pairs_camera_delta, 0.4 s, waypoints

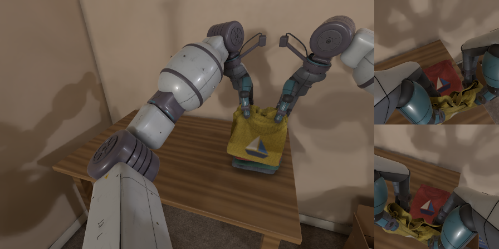R 293 -23 621, -39 90 19, 41 -1 91, 7, tips 21 30 153, 30 58 153, 7 58 153. L 204 -39 656, 12 99 -3, -41 2 -91, 4, tips 22 -33 153, 30 -58 153, 6 -58 153. Base. Camera 551, -5 -88 -48

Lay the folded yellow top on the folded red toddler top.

R: position x=+59 y=+14 z=+146 rotation rx=-8.9 ry=-3.6 rz=+2.6 grip=-7 thumb thumb_x=+0 thumb_y=+5 thumb_z=-1 index index_x=+0 index_y=-3 index_z=-1 middle middle_x=+0 middle_y=-1 middle_z=+0 | L: position x=+60 y=+19 z=+142 rotation rx=-9.3 ry=-3.7 rz=+3.1 grip=-4 thumb thumb_x=+1 thumb_y=-18 thumb_z=-5 index index_x=-1 index_y=+8 index_z=-3 middle middle_x=+0 middle_y=+3 middle_z=-2 | base forward=+0 left=+0 turn_left=+0.0
